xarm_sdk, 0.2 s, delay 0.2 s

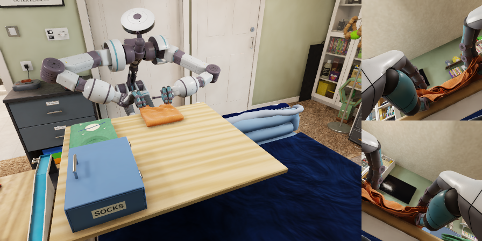R 714 -239 892, 94 3 -33, 33 0 95, 8, tips 22 44 154, 30 72 155, 5 72 155. L 745 -90 890, 86 -38 -34, -32 10 -94, 19, tips 22 -33 154, 30 -73 155, 6 -73 154. Base. Camera 1833 -659 1407, -76 46 -46, 53 85 -2
right.set_servo_cartesian([714.2, -238.6, 892.2, 109.0, -0.8, 91.7])
right.set_gripper_position(54)
right.move_thumb(21.8, 44.2, 153.9)
right.move_index(29.7, 71.7, 155.0)
right.move_middle(5.5, 72.5, 154.7)
left.set_servo_cartesian([745.2, -89.9, 889.9, -109.6, -1.9, -112.8])
left.set_gripper_position(138)
left.move_thumb(21.6, -33.2, 154.0)
left.move_index(29.6, -72.9, 154.7)
left.move_middle(6.1, -73.1, 154.5)
base.move(0.0, 0.0, 0.0)

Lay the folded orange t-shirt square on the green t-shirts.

right.set_servo_cartesian([717.4, -239.4, 892.0, 111.1, -0.9, 91.6])
right.set_gripper_position(0)
right.move_thumb(21.0, 49.1, 153.6)
right.move_index(29.8, 61.8, 154.7)
right.move_middle(5.4, 63.0, 155.2)
left.set_servo_cartesian([749.9, -90.1, 890.0, -111.2, -1.8, -112.8])
left.set_gripper_position(13)
left.move_thumb(20.9, -43.3, 153.3)
left.move_index(29.6, -63.9, 154.8)
left.move_middle(6.1, -65.0, 154.6)
base.move(0.1, 0.1, 0.0)
